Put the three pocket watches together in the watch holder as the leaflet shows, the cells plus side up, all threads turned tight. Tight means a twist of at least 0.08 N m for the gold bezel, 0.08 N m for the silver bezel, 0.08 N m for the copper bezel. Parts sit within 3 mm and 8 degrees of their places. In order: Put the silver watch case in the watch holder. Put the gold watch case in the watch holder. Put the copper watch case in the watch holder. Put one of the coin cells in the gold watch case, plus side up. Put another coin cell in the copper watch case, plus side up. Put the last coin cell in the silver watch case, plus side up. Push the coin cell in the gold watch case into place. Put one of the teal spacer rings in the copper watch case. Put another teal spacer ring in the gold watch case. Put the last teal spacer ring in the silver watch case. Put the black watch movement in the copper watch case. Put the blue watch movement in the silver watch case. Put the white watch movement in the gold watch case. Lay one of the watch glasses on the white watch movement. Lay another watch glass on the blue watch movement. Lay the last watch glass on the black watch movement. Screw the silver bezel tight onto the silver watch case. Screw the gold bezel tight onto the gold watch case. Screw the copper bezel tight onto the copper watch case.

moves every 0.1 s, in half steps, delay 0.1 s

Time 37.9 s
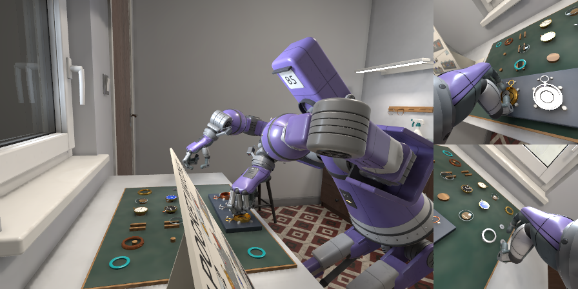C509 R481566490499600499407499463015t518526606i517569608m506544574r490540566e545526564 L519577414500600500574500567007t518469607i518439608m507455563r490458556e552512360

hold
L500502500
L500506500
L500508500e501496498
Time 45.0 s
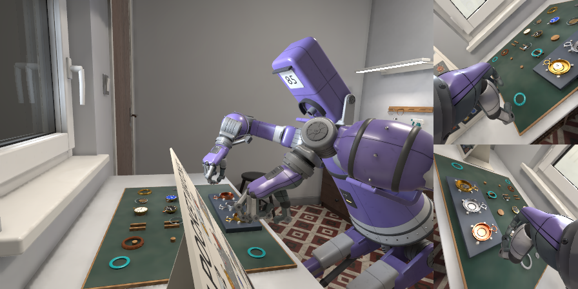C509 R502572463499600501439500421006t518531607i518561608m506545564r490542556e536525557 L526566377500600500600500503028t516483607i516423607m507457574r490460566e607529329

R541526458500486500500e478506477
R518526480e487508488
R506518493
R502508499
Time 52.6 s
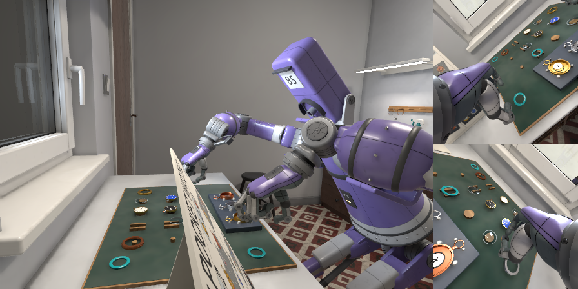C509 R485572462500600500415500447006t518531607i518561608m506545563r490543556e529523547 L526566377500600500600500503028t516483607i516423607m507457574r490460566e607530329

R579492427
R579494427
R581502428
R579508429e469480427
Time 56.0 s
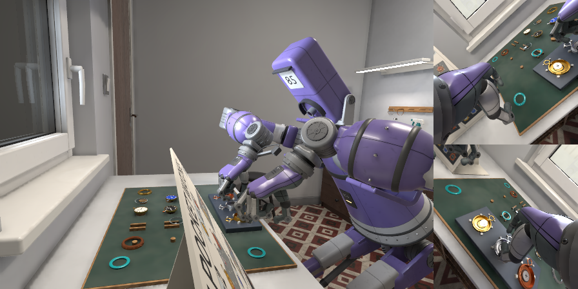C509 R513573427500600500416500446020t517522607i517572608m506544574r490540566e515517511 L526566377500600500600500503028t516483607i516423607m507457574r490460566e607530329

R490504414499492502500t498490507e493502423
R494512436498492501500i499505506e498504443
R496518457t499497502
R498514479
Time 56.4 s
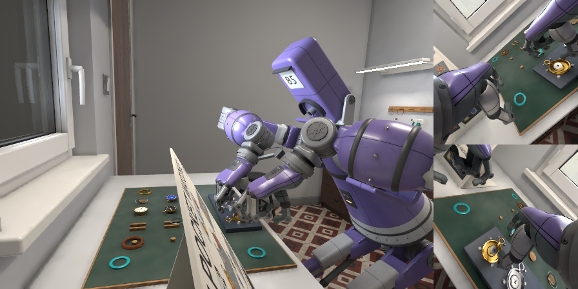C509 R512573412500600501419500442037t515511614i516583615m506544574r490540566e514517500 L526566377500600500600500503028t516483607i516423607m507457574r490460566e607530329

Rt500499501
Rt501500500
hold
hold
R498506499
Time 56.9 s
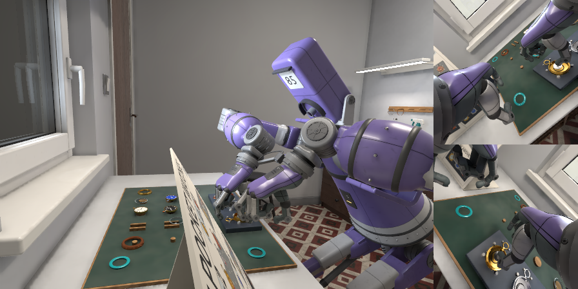C509 R511575409500600500419500441039t515509615i515584617m506544574r490540566e514518497 L526566377500600500600500503028t516483607i516423607m507457574r490460566e607530329

R498510499
R500514500
R500512500
R500508500
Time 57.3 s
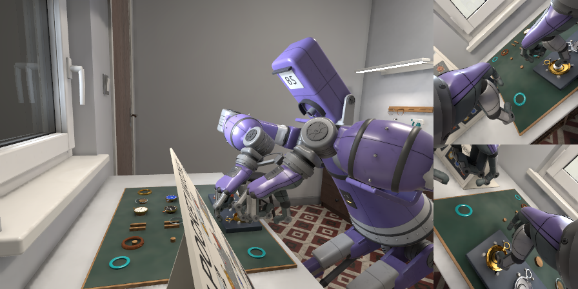C509 R511577409500600500419500442039t515509615i515584617m506544574r490540566e514519497 L526566377500600500600500503028t516483607i516423607m507457574r490460566e607530329

R500506500
hold
R500506500
R500506500
R502506501
R504506499t500499501 L500500500
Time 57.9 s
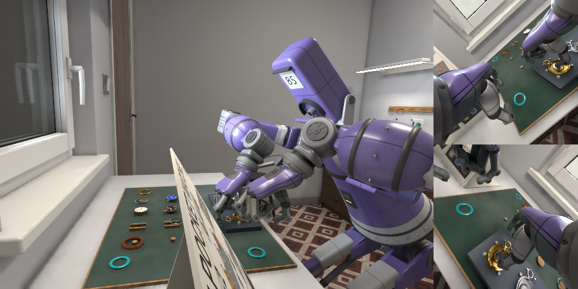C509 R511578409500600500419500441039t515510615i515584617m506544574r490540566e514519497 L526566377500600500600500503028t516483607i516423607m507457574r490460566e607530329

R506506500
R506506500
R506508500
hold
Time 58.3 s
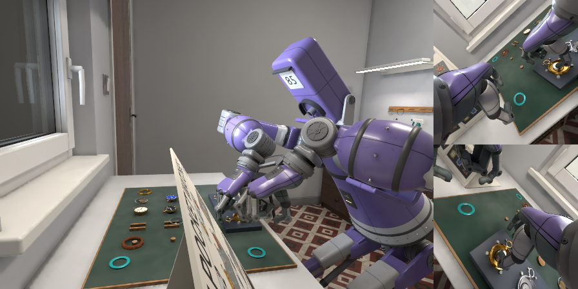C509 R512578409500600500419500441039t515510615i515584617m506544574r490540566e514519497 L526566377500600500600500503028t516483607i516423607m507457574r490460566e607530329

R504508501
Rt501499501
hold
Rt501499501
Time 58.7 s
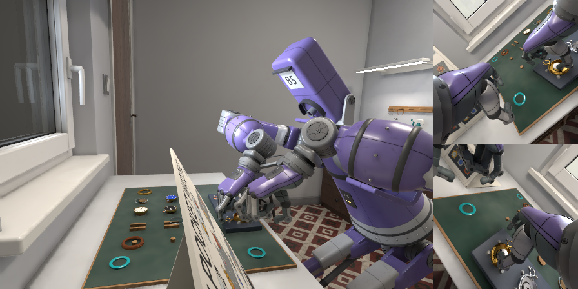C509 R513578409500600500419500441040t515509616i515584617m506544574r490540566e514520496 L526566377500600500600500503028t516483607i516423607m507457574r490460566e607530329

hold
hold
Rt500501500 Lt501500500
Lt513494504i500492504m499500506r500501501
Lt538476502i501470507m498489531r500500518
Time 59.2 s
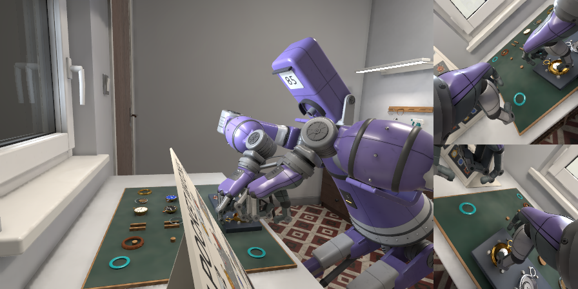C509 R513579409500600500419500441040t515509616i515584617m506544574r490540566e514520497 L526566377500600500600500503028t517483607i516422608m507457575r490460566e607530329

Lt550455491i504452501m497446550r497477546
Lt539440475i509451489m498403528r493426547
Rt499500500 Lt509439467i508467484m500404493r493400512
Lt489456473i507485489r496422484
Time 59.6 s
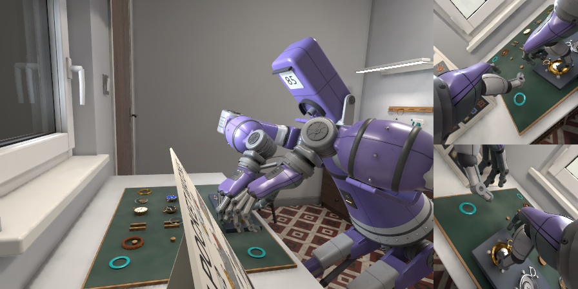C509 R513579409500600500419500441039t515509616i515584617m506544574r490540566e514520497 L526566377500600500600500503041t573431594i522368607m503382625r485413621e607530329

Lt485477486m501489492r500474487
Lt491494499i502503503m500506505r500497498
Lt494506509i502513512m500551521r502528516
Rt500500499 Lt488515516i502519516m501595497r505578507
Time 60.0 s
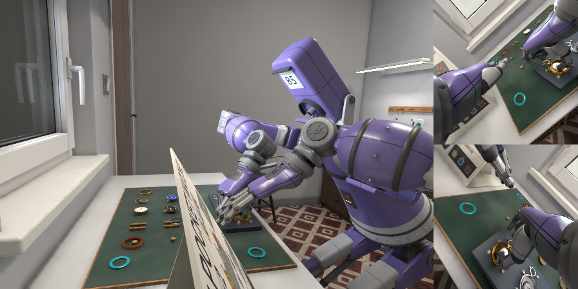C509 R513579409500600500419500441040t515509616i515584617m506544574r490540566e514520497 L526566377500600500600500503025t559399576i527361602m504357612r483364606e607530329

Lt480520516i502521515m501593456r507596467
Lt480515509m500554442r505566443
Lt486508504i500511505r502521450
R500500500 Lt493503500i500507503m500501488
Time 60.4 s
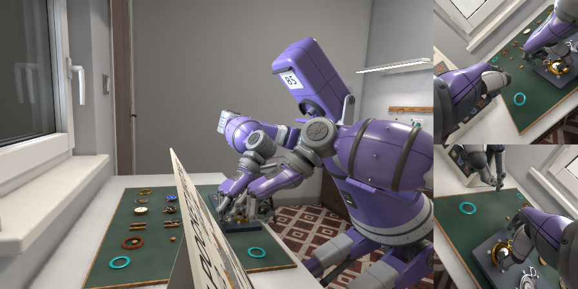C509 R513579409500600500419500441040t515509615i515584617m506544574r490540566e514520497 L526566377500600500600500503000t536419594i529384619m505460574r490464572e607530329

Rt500501501 Lt498503500m500500494r500498493
Lt500502501i500502501m500499495r500499497
R500496500 Lt500502501
R500492500 L499500502500502500500
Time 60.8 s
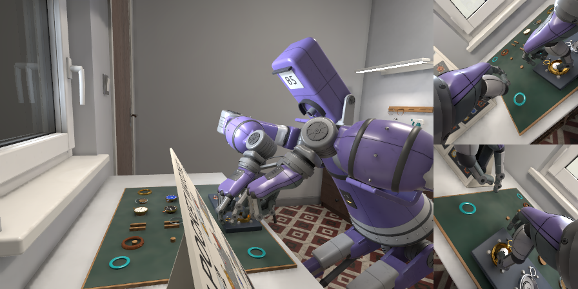C509 R513579409500600500419500441039t515510615i515584617m506544574r490540566e514520497 L526566377500600500600500503000t533422595i529390621m505460564r490462559e607530329

R500484500 L496500507501516498500
R499478504t500502496i500498496 L490500514501534498500
R491472522t501504493i501495493 L484502520500554500500
R480468546500502500500t501504493i501496493 L480504527500568500500
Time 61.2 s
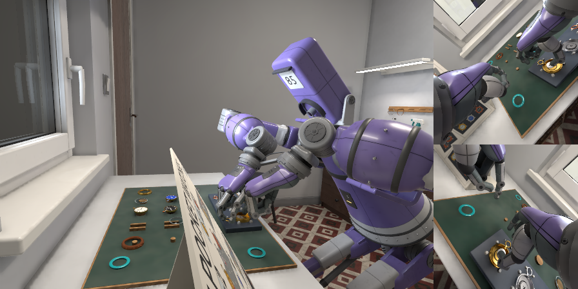C509 R513575409500600500419500441036t515512613i515582614m506544574r490540566e514518497 L524566379500600500599500487000t532422595i529390621m505460564r490462558e606530329

R471474573500506500500t500503497i500498498 L475504535500574500500e469492506
R465480592501508498500t500503499i500497499m500500499r500500499 L470504537500576500500e452486507
R463486600501508498500t500502499i500498498m500500501r501500500 L470504537501578502500
R460488601500508500500t500502499i500499499m500499500 L470508539502578501500
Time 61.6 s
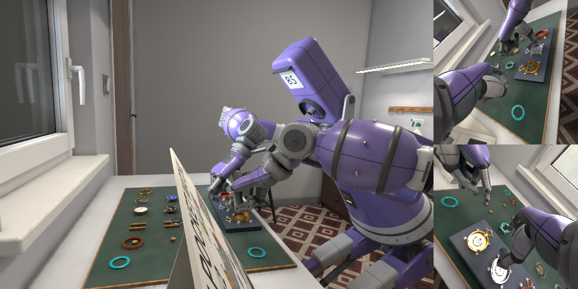C509 R506570428500600500416500445029t515516608i516577609m506544574r490540565e516516517 L518567387500600500574500433000t532422595i529390621m505460564r490462558e597528330

R461490599502508501500t500504499i500497500m500500498r500501498 L470508539500578500500
R461492599502508501500t501506499i501495499m500500497r500500497e535504594 L470506537500576500500
R460492601500510500500t501506498i501494497m500500497 L472508538499578502500
R460494603500510500500t501497500i500503499m500500502r500500502 L472510540499578502500e407502542
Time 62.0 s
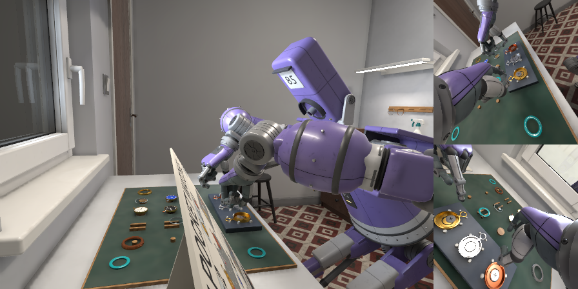C509 R498568446499600500414499450022t516521607i516573608m506544572r490540563e521518532 L513568394500600500535500406000t532422595i529390621m505460564r490462558e584528333

R460494601501508498500t500495500 L472510538500576500500e409500549
R461496599501508498500 L471508535500576500500e409504557
R460494601500508500500r500500501 L474508532500578500500e413502564
R461498599502508501500 L480512527499576502500
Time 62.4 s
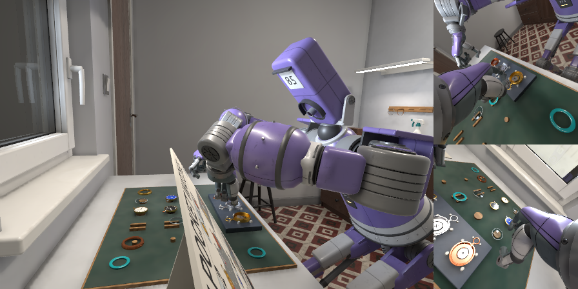C509 R490567467500600499411500455028t516517607i516577608m506544574r490541566e531521550 L507570402500600500481501402000t532422595i529390621m505460564r490462558e565529343

R462496595502510501500 L483510524499578502500
R467500586500510500500 L486512519498576499500
R475498566500506500500 L488510513498560499500
R483498545500504500500 L493510508500542500500e472498538
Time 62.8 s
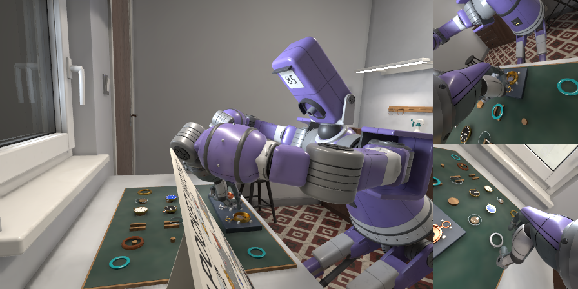C509 R483567486500600500408500461028t516517607i516577608m506544574r490540566e541525561 L504572406501600500433501426000t532422595i529390621m505460564r490462558e550530357

R491498522 L497506503499522502500
hold
hold
L500500500500500500500
hold
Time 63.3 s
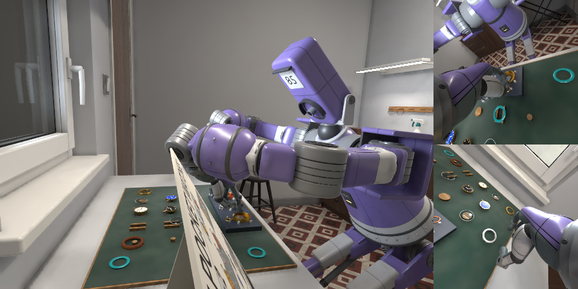C509 R481566490500600500407500462028t516517607i516577608m506544574r490540566e544527563 L503573407500600500423500436000t532422595i529390621m505460564r490462558e546530362

R500500500 L500502500
L502508501
L504514501
L504514501
L502512499
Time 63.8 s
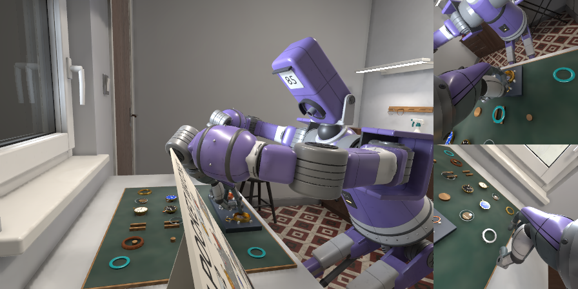C509 R481566490500600500407500462028t516517607i516577608m506544574r490540566e544527563 L503575407500600500423500436000t532422595i529390621m505460564r490462558e546531362

L500508500
L500506500
L500504500
L500504500
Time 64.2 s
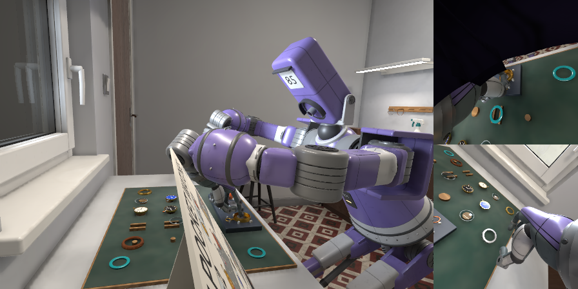C509 R481566490500600500407500462028t516517607i516577608m506544574r490540566e544527563 L504577407500600500423500436000t532422595i529390621m505460564r490462558e546532361

hold
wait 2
L500502500
L500504500
hold
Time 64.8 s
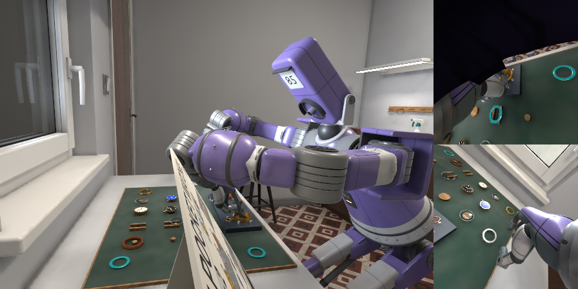C509 R481566490500600500407500462028t516517607i516577608m506544574r490540566e544527563 L504577407500600500423500436000t532422595i529390621m505460564r490462558e546532362

hold
hold
L502502501
Li500501500
L504504499
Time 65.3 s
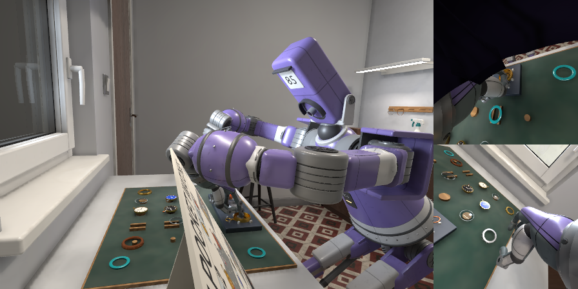C509 R481566490500600500407500462028t516517607i516577608m506544574r490540566e544527563 L504577407500600500423500436000t532422595i529390621m505460564r490462558e546532361

L504504499
L504504499
L504502499i500501501
L504502499
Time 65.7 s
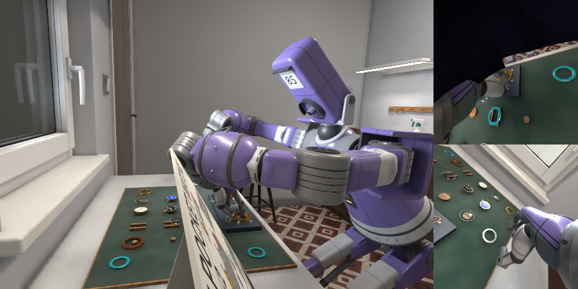C509 R481566490500600500407500462028t516517607i516577608m506544574r490540566e544527563 L505578407500600500423501436000t532422595i529390621m505460564r490462558e547533361

hold
hold
Li500502500
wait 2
L500498500
L498496499i500502501
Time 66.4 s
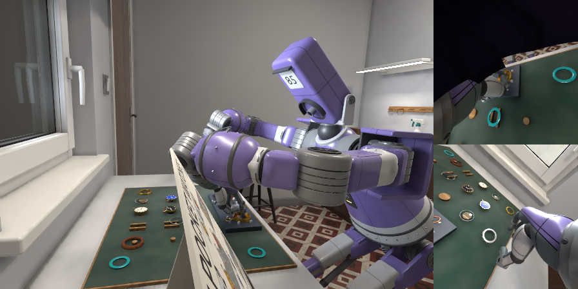C509 R481566490500600500407500462028t516517607i516577608m506544574r490540566e544527563 L505578407500600500423500436000t532422595i529390621m505460564r490462558e547533360

L492492500
L487492502
L485496502i500499500
L487500502
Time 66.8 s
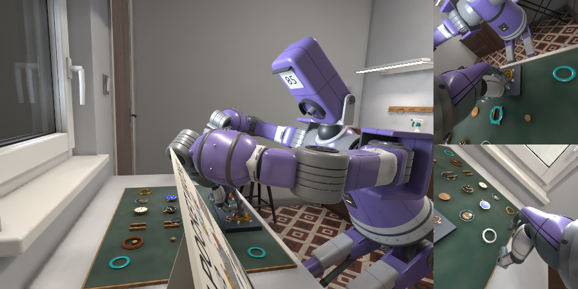C509 R481566490500600500407500462028t516517607i516577608m506544574r490540566e544527563 L503576407500600500423500436000t532422595i529392622m505460564r490462558e546532362

L489504501
L496506501
L498506499
L500506500
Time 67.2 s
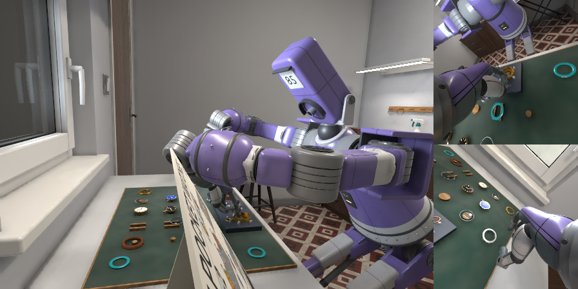C509 R481566490500600500407500462028t516517607i516577608m506544574r490540566e544527563 L502577407500600500423500436000t532422595i529390621m505460564r490462558e545533363

hold
L502504501
L504504499
L504504499
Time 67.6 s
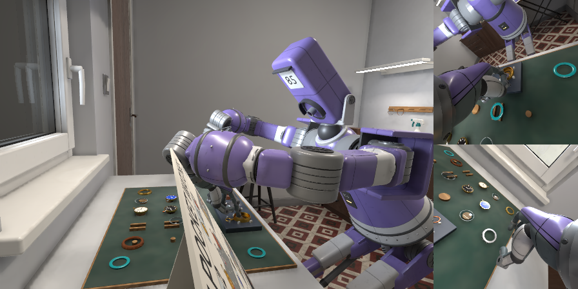C509 R481566490500600500407500462028t516517607i516577608m506544574r490540566e544527563 L502577407500600500423501436000t532422595i529389621m505460564r490462558e545533363

L504504499
L504504499
L504504499
L504504499i500502501
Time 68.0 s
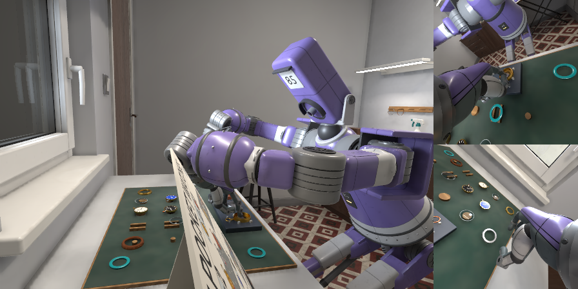C509 R481566490500600500407500462028t516517607i516577608m506544574r490540566e544527563 L503578407500600501423501436000t532422595i529389621m505460564r490462558e546533362

L502504499
Li500502501
hold
Li500503500
hold
L498500499i501502501
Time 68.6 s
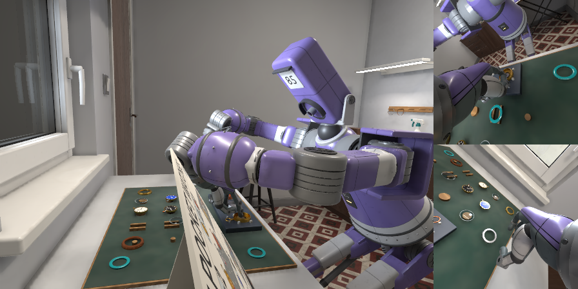C509 R481566490500600500407500462028t516517607i516577608m506544574r490540566e544527563 L503578407501600501423501436000t532422595i528390621m505460564r490462558e546533362

L499496498i501502501
L498494493i500503501
L496494491
L496498491
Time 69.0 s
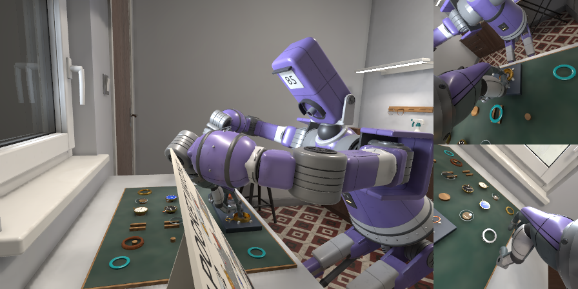C509 R481566490500600500407500462028t516517607i516577608m506544574r490540566e544527563 L503577407500600500423500436000t532422595i529391621m505460564r490462558e546533362

L497504495i500498500e500494500
L499506498
L500506500i500499500
Li499500500
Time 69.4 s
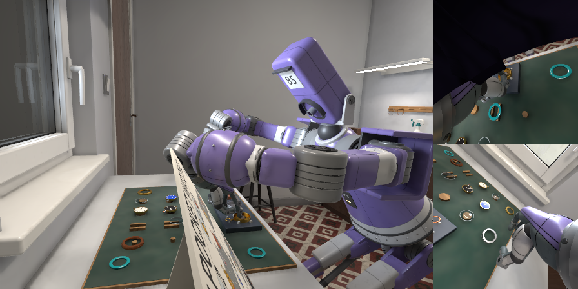C509 R481566490500600500407500462028t516517607i516577608m506544574r490540566e544527563 L503577405500600500423500436000t532422595i529390621m505460564r490462558e546532362

L502502501i500499500
L503502503
Li500501500
L503502503i500500499
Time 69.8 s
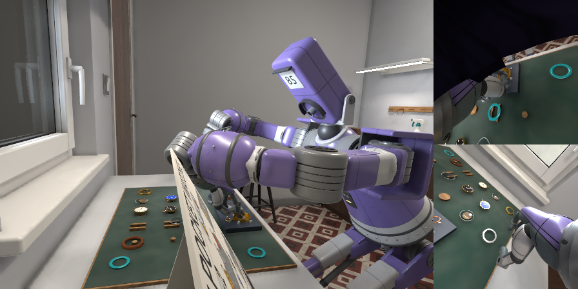C509 R481566490500600500407500462028t516517607i516577608m506544574r490540566e544527563 L503578406500600500423500436000t532422595i529389621m505460564r490462558e546532362

L503502503i500501500
hold
Li500501501
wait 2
R504500472500494500500 L500496500
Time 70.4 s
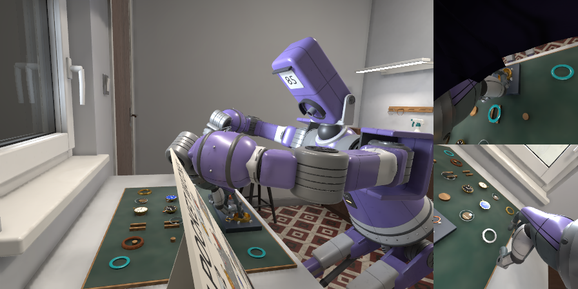C509 R481566490500600500407500462028t516517607i516577608m506544574r490540566e544527563 L504578406500600500423500436000t532422595i529390622m505460564r490462558e546532361

R508498442500488500500e469482470 L500490500
R512500416500482500500 L500482500
R514502402500476500500 L501474498500498500500
R514506394500472500500 L504470493500488500500
